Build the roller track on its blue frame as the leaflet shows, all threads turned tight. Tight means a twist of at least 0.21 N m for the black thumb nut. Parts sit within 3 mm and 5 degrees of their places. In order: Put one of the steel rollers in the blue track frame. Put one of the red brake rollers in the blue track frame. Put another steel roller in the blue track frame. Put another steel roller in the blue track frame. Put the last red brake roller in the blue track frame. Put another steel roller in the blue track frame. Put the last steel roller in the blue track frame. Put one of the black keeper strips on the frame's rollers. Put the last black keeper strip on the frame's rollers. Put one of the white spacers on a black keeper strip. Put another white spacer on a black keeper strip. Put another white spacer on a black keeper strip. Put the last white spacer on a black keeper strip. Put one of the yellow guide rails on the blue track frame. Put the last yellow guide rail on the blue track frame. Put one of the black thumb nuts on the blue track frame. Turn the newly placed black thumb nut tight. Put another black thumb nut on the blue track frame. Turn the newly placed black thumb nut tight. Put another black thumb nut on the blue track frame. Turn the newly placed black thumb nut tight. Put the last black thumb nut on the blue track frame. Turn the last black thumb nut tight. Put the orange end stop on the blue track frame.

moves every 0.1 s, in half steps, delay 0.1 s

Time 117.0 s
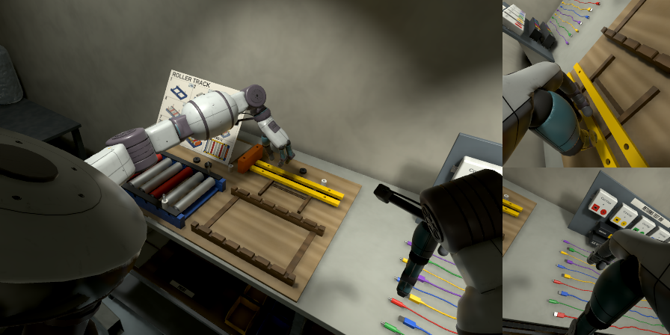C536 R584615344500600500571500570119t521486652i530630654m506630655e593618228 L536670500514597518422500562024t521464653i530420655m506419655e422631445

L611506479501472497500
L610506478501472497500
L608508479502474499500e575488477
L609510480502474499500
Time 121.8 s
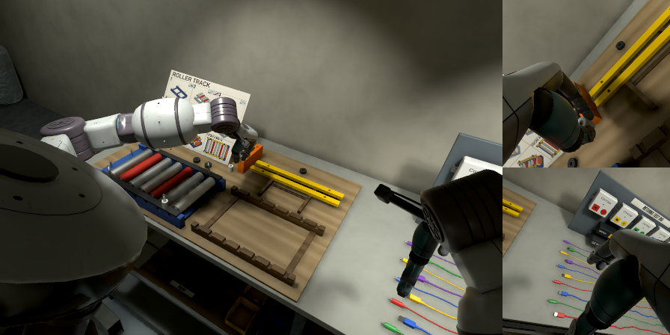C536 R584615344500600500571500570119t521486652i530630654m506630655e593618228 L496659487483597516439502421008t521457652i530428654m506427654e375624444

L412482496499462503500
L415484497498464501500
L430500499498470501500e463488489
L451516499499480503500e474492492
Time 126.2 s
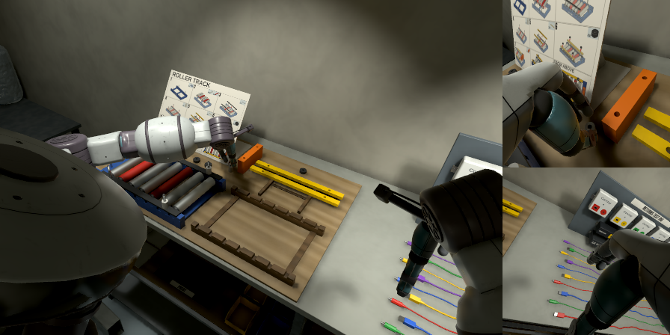C536 R584615344500600500571500570119t521486652i530630654m506630655e593618228 L490678508529595514545500411023t522464653i530420655m506420654e376636442

hold
hold
L500516500502500499500
L501530502
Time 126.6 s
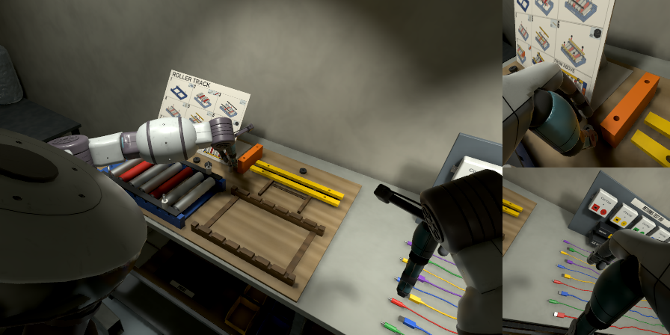C536 R584615344500600500571500570119t521486652i530630654m506630655e593618228 L490679509530594516547500412023t522464653i530420655m506420654e376637442

L501538502
L501530502i500501500m500501500
L500522500t500496500i500505500m500504500e497500499
L499514498
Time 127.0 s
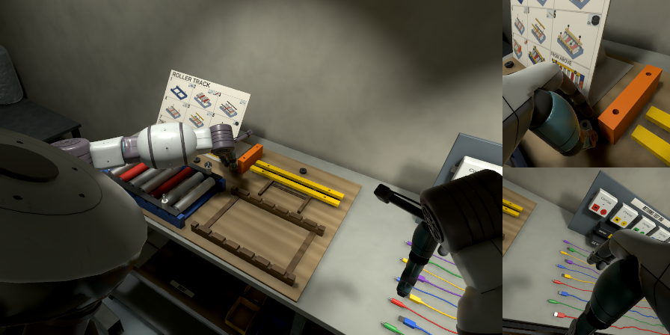C536 R584615344500600500571500570119t521486652i530630654m506630655e593618228 L491685509530594516547500412023t522464653i530420655m506420654e376639441

Li500505500m500504500
L500502500t500497500i500505500m500504500
Li500505500m500504500
Lt500500501i500505500m500505500
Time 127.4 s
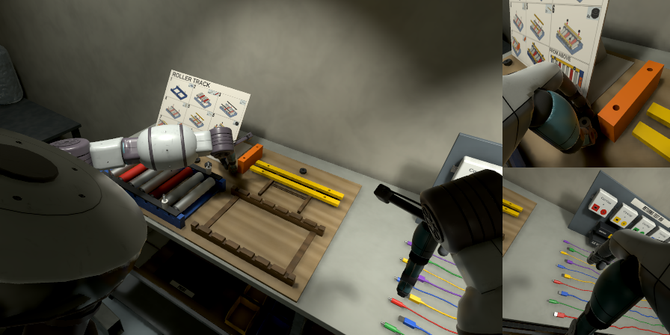C536 R584615344500600500571500570119t521486652i530630654m506630655e593618228 L490687509530594516547500412014t522460653i530426655m506425654e376639441

Li500501499m501500500
L500500500t500493498i499504498m500501499
L500494500t501485495i499507497m500502498
L500482500t502482494i499510497m500504498
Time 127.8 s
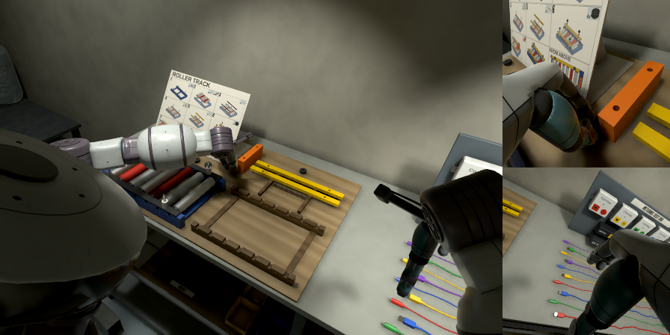C536 R584615344500600500571500570119t521486652i530630654m506630655e593618228 L490687509530594516547500412012t522460654i530429654m506427654e376639441

L497454499502502499500m500505498
L487428498500504500500i500512496m501506498
L459416494500508500500
L429422490500514500500e418450487
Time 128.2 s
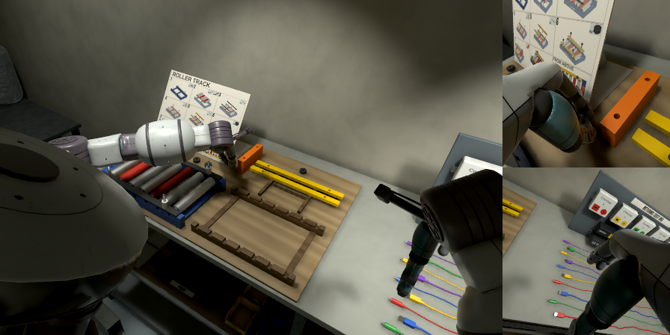C536 R584616344500600500571500570119t521486652i530630654m506630655e593618228 L490678509531594516546500411009t521457652i530429655m505427654e374637442

L401444486500518500500e387442473
L389464484500522500500e373436461
L383480483498524501500
L382486481497524499500
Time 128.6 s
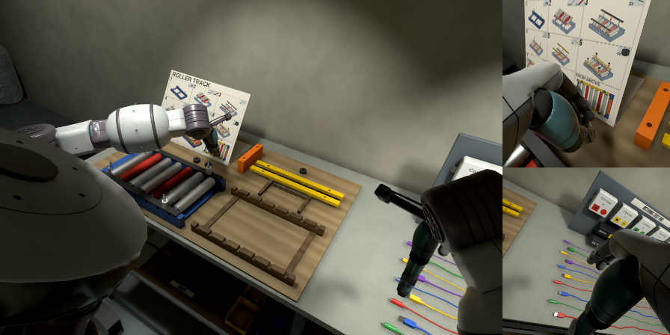C536 R584615344500600500571500570119t521486652i530630654m506630655e593618228 L472666507532594513535501406009t521457652i530429655m506427654e354626437

L383486478497524499500
L381484475500526500500
L383482471500526500500
L385484465499524498500
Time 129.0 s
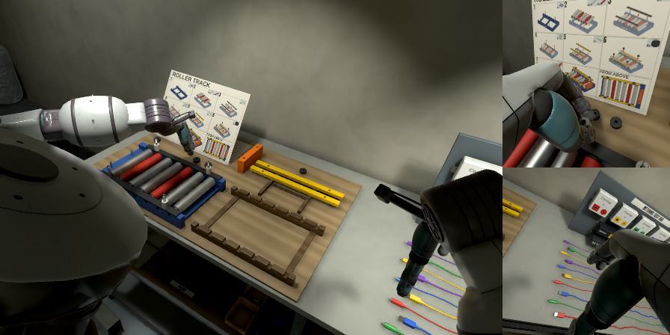C536 R584616344500600500571500570119t521486652i530630654m506630655e593618228 L449663502533594508518501402009t521457652i530429654m506427654e329611423

L387486462497524499500
L388484459497524499500e423412399
L390484455497524499500e433418398
L390484451499524498500e439422392
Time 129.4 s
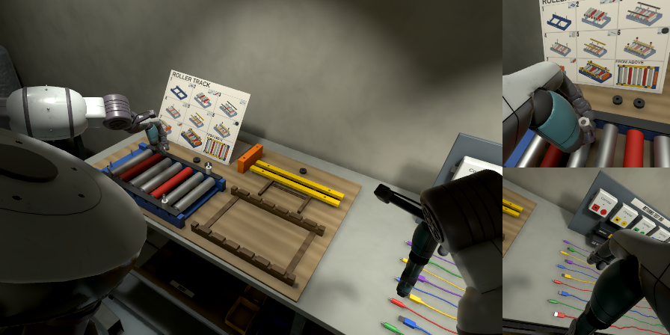C536 R584615344500600500571500570119t521486652i530630654m506630655e593618228 L426660494534594501501501400009t521457652i530429654m506427654e311591404

L393486447500524500500
L393484444500524500500
L397484442498524501500e465444397
L400488445497524499500e466470402
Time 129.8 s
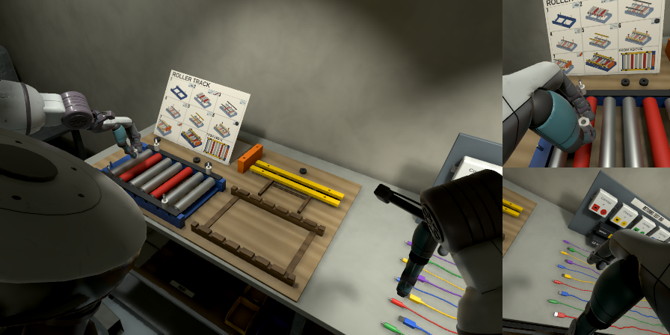C536 R584615344500600500571500570119t521486652i530630654m506630655e593618228 L404657483533594496485501401009t521457652i530429654m506427654e300576383

L419504457497520499500
L439518471499514498500
L469520486
hold
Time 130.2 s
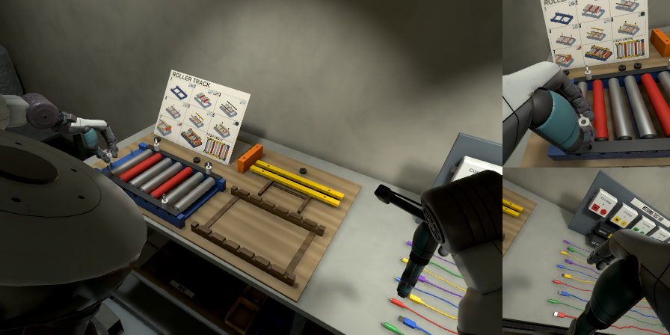C536 R584615343500600500571500570119t521486652i530630654m506630655e593618228 L388657474533594492471501404009t521457652i530429654m506427654e294573367

L500502500
hold
hold
hold
